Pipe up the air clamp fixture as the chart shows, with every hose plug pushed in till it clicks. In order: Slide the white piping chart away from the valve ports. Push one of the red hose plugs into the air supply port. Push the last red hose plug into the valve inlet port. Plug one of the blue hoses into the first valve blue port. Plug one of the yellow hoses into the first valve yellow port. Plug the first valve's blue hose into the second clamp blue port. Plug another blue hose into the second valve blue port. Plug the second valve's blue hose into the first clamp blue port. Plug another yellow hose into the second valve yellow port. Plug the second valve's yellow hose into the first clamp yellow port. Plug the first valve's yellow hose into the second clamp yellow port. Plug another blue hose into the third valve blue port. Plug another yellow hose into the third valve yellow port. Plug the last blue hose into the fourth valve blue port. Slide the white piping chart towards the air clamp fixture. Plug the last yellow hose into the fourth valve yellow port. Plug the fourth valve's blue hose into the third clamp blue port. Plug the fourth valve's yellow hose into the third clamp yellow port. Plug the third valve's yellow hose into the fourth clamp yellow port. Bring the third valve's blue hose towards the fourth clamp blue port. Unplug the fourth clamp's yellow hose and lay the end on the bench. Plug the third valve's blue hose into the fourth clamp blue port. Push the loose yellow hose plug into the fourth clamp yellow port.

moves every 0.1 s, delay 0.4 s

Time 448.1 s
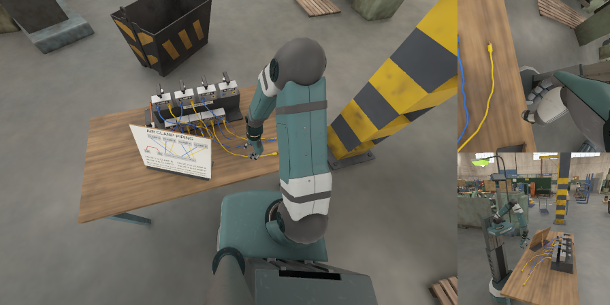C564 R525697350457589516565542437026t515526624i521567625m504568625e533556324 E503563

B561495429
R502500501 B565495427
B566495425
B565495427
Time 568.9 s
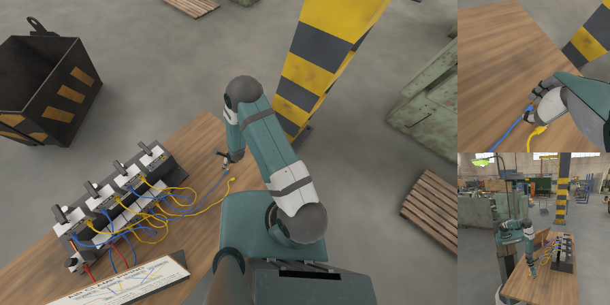C564 R494729342459584465540551576028t515525624i521568625m504568625e510583332 E503563

R500497497487530493500
R500496497488530492500
R500496496489530490500
R499496496489529488500
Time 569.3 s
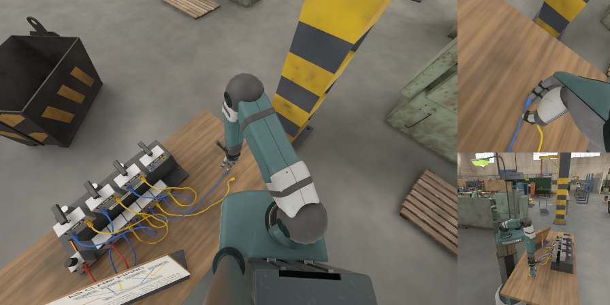C564 R494728341448580470569560540028t515525624i521568625m504568625e509581331 E503563

R498496496490529486500
R498496496491529485500
R498496496493528483500
R497495497493527481500
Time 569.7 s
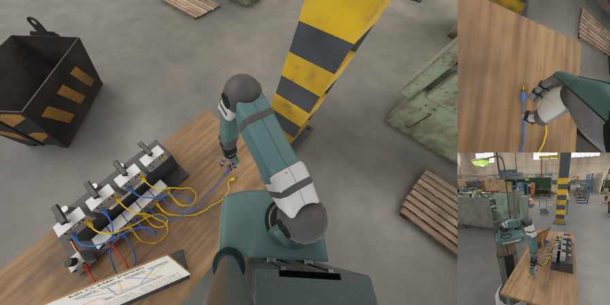C564 R494726340449583479585552496028t515525624i521568625m504568625e507581330 E503563

R497495498494526480500
R497498497496524479500
R498502497497522480500
R498513498498517483500
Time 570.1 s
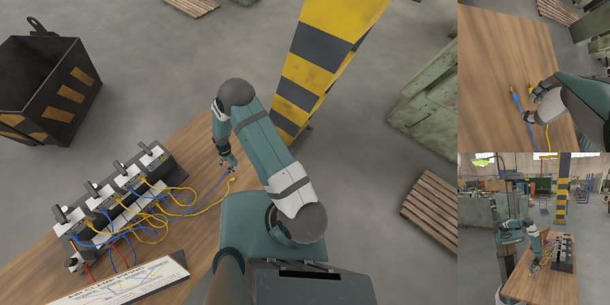C564 R494725339464592488585528456028t515525624i521568625m504568625e503584329 E503563

R499523499499512488500
R500525500500506493500
R500519500500502498500
R501511500
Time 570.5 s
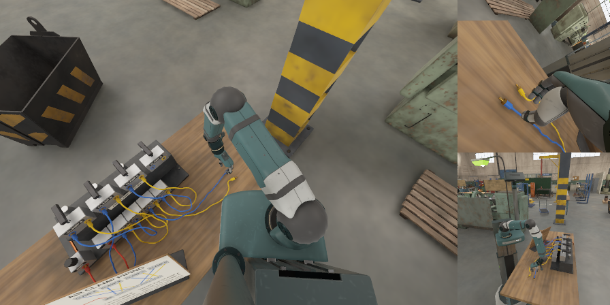C564 R494726338488599492572503430028t515525624i521568625m504568625e498593329 E503563

hold
hold
hold
R501506501500501500500
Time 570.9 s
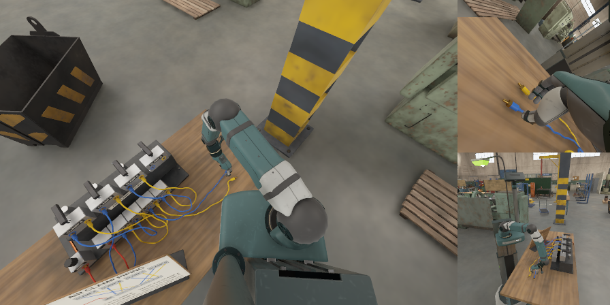C564 R494735338494599492568498426028t515525624i521568625m504568625e497602330 E503563

R502514503
R503520504500501500500
R502521504
R501518502501501500500
R501514500
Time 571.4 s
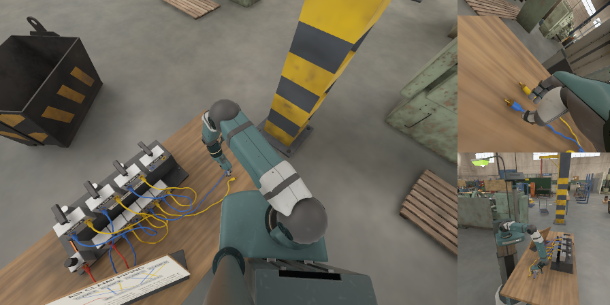C564 R494736338494599492567499426028t515525624i521568625m504568625e497605330 E503563

hold
R500503500
hold
hold
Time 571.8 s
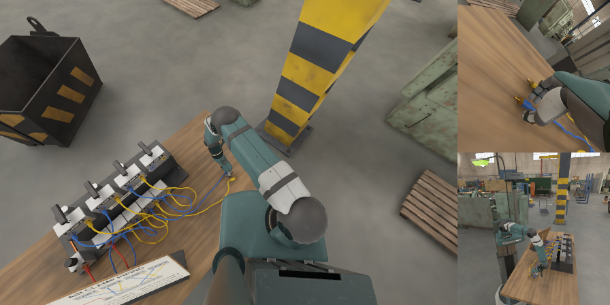C564 R495744339493599492566499425028t515525624i521568625m504568625e498613331 E503563

Rt500505500i500496500m500495500
hold
Rm500495500
Rt500505500i500496500m500495500
Rt500505500i500496500m500495500
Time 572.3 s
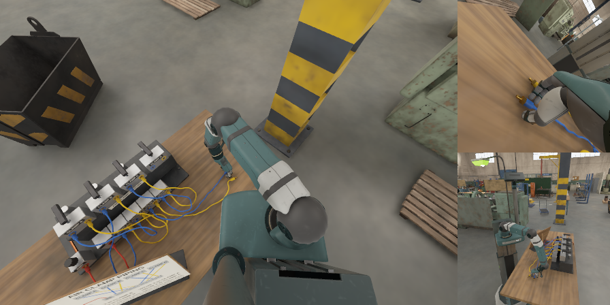C564 R495745339493600493566499425028t515525624i521568625m504568625e497612331 E503563

Rt500505500i500496500m500495500
Rt501507500i500495500m500495500
Rt501507499i500495500m500495500
Rt501508499i500495500m500497500
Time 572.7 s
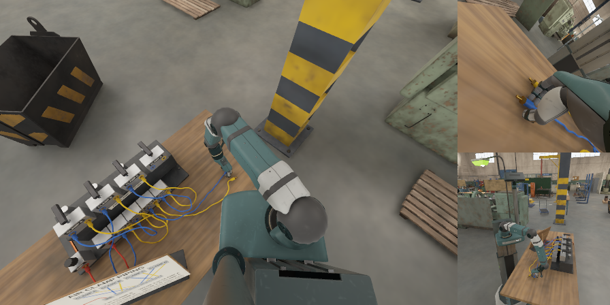C564 R495745339493600493566499425020t515528625i521565625m504562625e497612331 E503563

Rt501504499i500495500m500500499
Ri500495500
Rt501509498i500497499m500497499
Rt502518494i499492496m500493498
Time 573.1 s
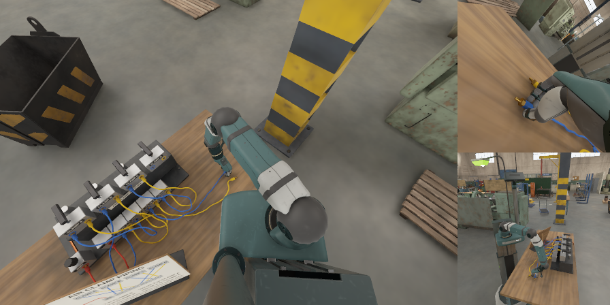C564 R495745340493600494566500425013t514530625i521559625m504557626e497612331 E503563

Rt503526491i499487494m501491497
R501498500t503527490i499486494m501491496
R501488499
R498472497500496502500
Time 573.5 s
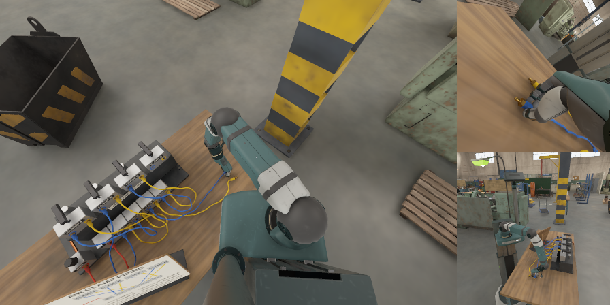C564 R495745339493600493566499425011t514531625i521557626m504556625e497612331 E503563

R494457492500491506500
R488449485500484510500
R483448478500477514500
R480449474501472517500
